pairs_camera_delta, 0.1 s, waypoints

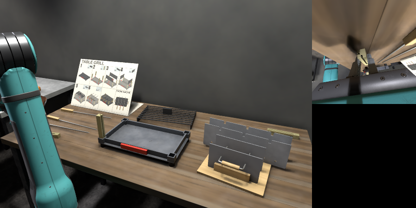R -551 136 1051, 71 69 15, 20 -39 90, 19. Base. Camera 546, -2 -92 -39

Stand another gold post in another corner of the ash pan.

position x=+1 y=-8 z=-3 rotation rx=+0.0 ry=-0.1 rz=+0.4 grip=-19
